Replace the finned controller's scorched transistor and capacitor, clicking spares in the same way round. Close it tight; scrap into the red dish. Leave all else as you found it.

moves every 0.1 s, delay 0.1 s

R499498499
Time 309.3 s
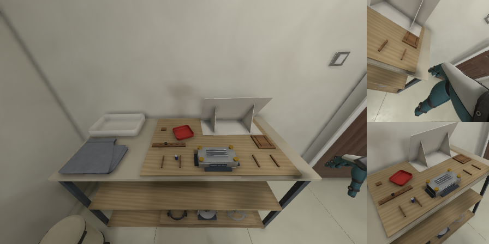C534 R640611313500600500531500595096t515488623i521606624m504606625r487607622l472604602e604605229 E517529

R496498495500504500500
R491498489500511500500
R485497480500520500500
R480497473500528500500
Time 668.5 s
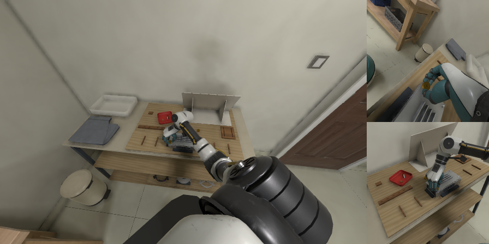C546 R476669370501600500400501497015t514533623i524563625m506563625r490543556l478542551e535623303 E461545

R499498498501558500500
R499497498501558500500t506524491m500488495
R499497498501558500500
R499498498501557499500
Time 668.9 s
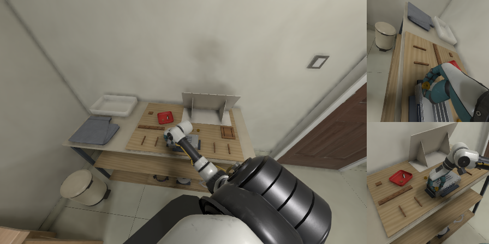C546 R476669370499600499428500570015t514533623i524563625m506563625r490543556l478542551e533631286 E461545

R499498499500557499500
R498498499500558499500t504523491m500489495
R498498499500560499500
R498498499500560499500t503522491i497486495m500490496
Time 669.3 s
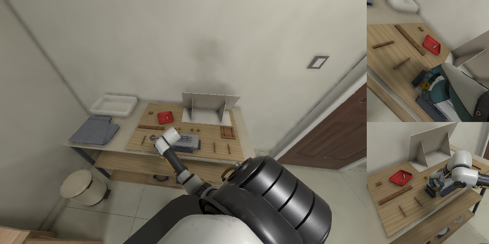C546 R476669370499600500499500600015t515533624i524563625m506562624r490543556l478542551e516633276 E461545

R498498499500559499500
R498498500500559499500
R499498500500560499500
R499497500499559499500t504524491
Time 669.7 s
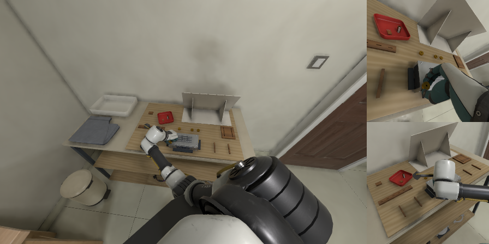C546 R476669370499600500572501570015t515533624i524563625m506562624r490543556l478542551e500626284 E461545

R500497499499542499500
R500497499
hold
R500497498500500500500
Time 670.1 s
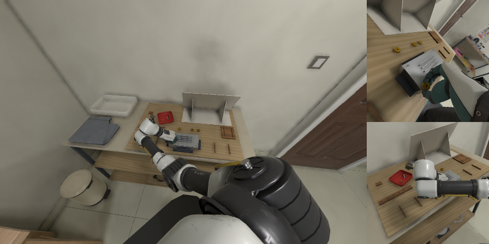C546 R476669370500600500598500519015t514533624i524563625m506563624r490543556l478542551e492617295 E461545

R500497499
Rt503515495i498492497m500494497
R501497499500497500500t500503500i500499500m500499500
R501497499500488500500t500498500i500502500m500502500
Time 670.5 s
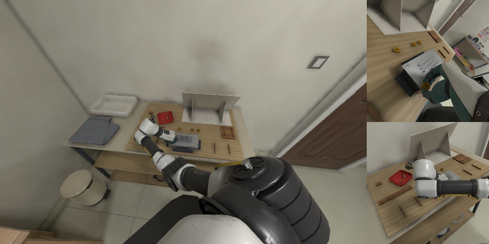C546 R476669370500600500598500519015t515532624i524563625m506563624r490543556l478542551e492617296 E461545

R501498499500468500500t500497500i500504500m500504500
R500499499500451500500t500494499i500507500m500506500r500499501l500499501
R500499497500442500500t500494499i500505500m500506500r500499502
R500498498501441500500t500495500m500503500r500498506l500499504
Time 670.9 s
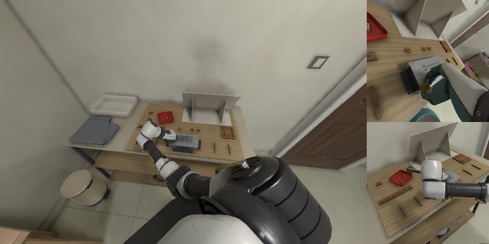C546 R476669370500600500584501554025t514527624i524567625m506567625r490543556l478541551e497624288 E461545

R501498498501441500500t501498500r500499504
R500499499501441500500t501500501m500500501r500499507l501499506
R500499499501440500500r500499505
R500499499501441500500r500499503l501499504
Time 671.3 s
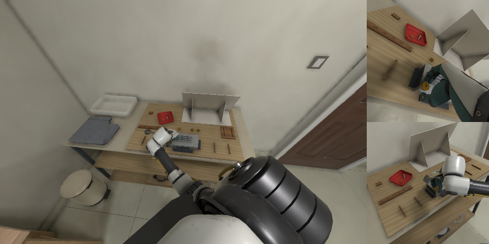C546 R476669370500600500509500600032t515523624i524570625m506570625r490541563l478540557e515632277 E461545

R500498499500442501500r500500502
R499498499500443501500r500500501
R499498499500443501500
R499499499500443501500
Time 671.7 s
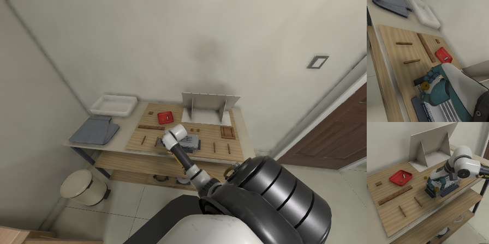C546 R476669370501600500443500582031t515524625i524570625m506570626r490540566l479539559e529632282 E461545

R499498500499442501500
R499498500499442501500
R499497500499441500500
R499498500499441500500
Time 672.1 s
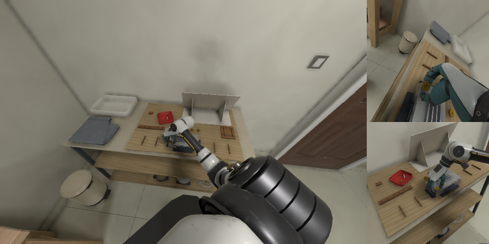C546 R476669370501600501402501517031t515524625i524570625m506570626r490540566l479539559e536626298 E461545

R499497500499441501500
R499497499499446501500
R499497498499465501500
R499497497499486500500
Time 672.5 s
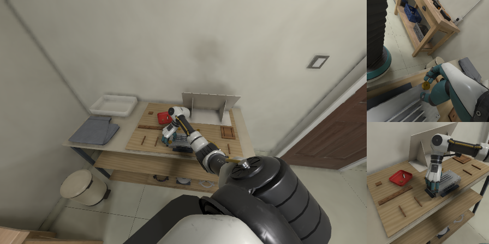C546 R476669371500600501419501442031t515524625i524570625m506570626r490540566l479539559e522615313 E461545

R501498497499497499500
hold
hold
hold
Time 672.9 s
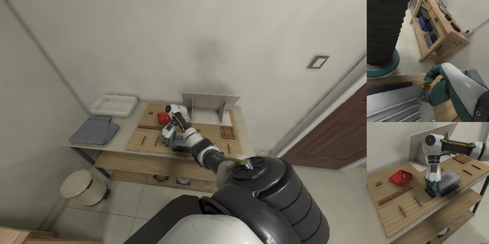C546 R476669370500600500427500432031t515524625i524570625m506570626r490540566l479539559e519613316 E461545

hold
hold
R499498498
hold
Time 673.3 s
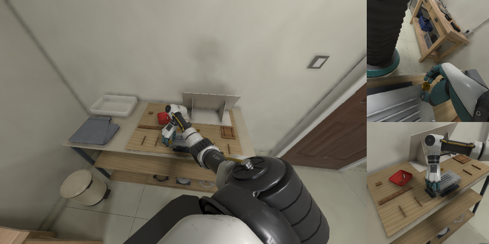C546 R476669370500600500427500432031t515524625i524570625m506570626r490540566l479539559e518613316 E461545

hold
Rt500502500m500498500
R500498499500501500500t500506500i500491501m500494500
R500498499500503500500
R501498499500504500500t500505500i500495500m500494500
R501498499500505500500t500501499i499497499m500499499
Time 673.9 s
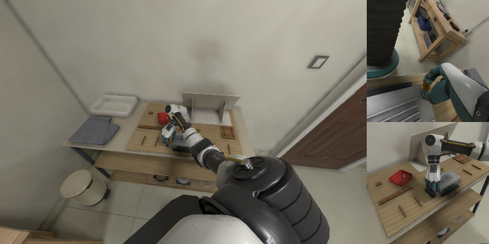C546 R476669370500600500425500434021t515529625i524563626m506565626r490540566l479539559e519613316 E461545

R501498499500507500500t501510497i498493498m500496498r500500499l500500499
R500499499500512500500t502518494i498488496m500492496r500500497l500500497
R500499499501529500500t503523492i498485495m500489495l501500497
R500498498501545500500r500500497
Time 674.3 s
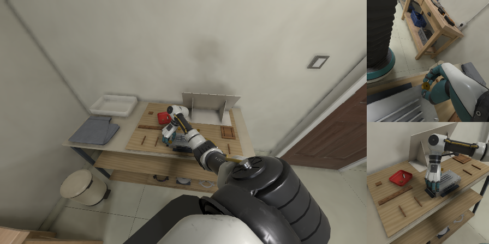C546 R476669370500600500416500445016t515531624i524563626m506562624r490540564l479539557e522615314 E461545

R501498498501555500500t503524491i497484495m499490496r500500497l501501498
R500498498500557501500t504527489i497483494m499488495l500500498
R500498498500558501500t505529488i496482493m499487494r500500497l500500498
R499498498500558501500t506528488l500500498
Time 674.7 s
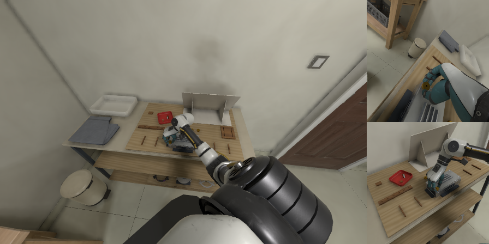C546 R476669370500600500401500516015t513532623i525562626m506562624r490540561l479539555e536624301 E461545

R499498498501557500500t506525490i496483494m499488495r500501497l500501498
R499498498501556499500t506522492i498485495m499490496l500501498
R499498498501556499500t505521493m500491497r500501498
R499498498500557499500t504519493i498486495m500492497r500501498l500501499
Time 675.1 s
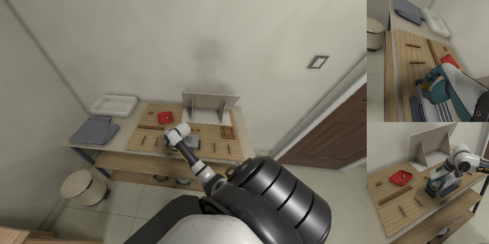C546 R476669370499600499440500580015t515532624i524563626m506562624r490541558l479540552e532632284 E461545

R499498498500558499500t504517494i497487495m500493497l500501499
R498498499500558499500t504516495i497489496r499501499
R498498499500558499500t503515495i497488496m500494497r499501499
R498498499500557499500t503518494i498487495m500493497
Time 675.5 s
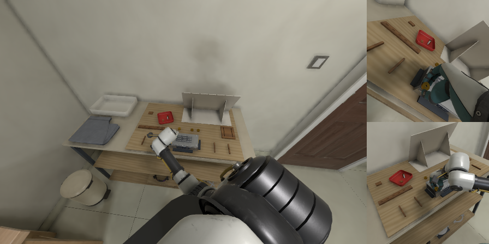C546 R476669370499600499525501597016t515531624i524563626m506561624r490542556l478541551e510631277 E461545

R499498499500558499500t504520493i498486495
R498498499500559499500t504523492i498485495m500491497r500501500
R498498500500558499500t505525491i497485495
R499498500499555499500m499491496
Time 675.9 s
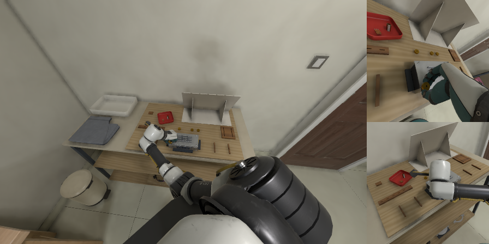C546 R476669370499600500581501558015t514531624i525562626m506562625r490543556l478541551e499626285 E461545

R499497500499538499500t506523492
R500497499499518499500t506522492i497486495m499492496
Rt506521492m500493497
Rt505520493i498487496
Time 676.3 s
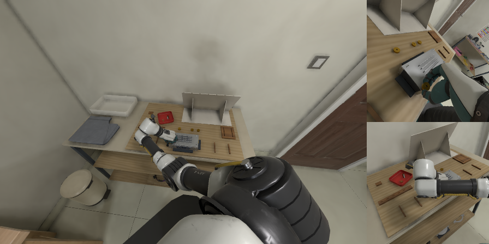C546 R476669370500600500598500518015t514531624i524562626m505561624r490543556l478541551e492617296 E461545

Rt504518494i498488496m500495498
Rt503514496i498490497m500497499
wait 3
R500497499500498500500t502508498i499494498m500498499
R500497499500492500500t500501500i500499500m500499500
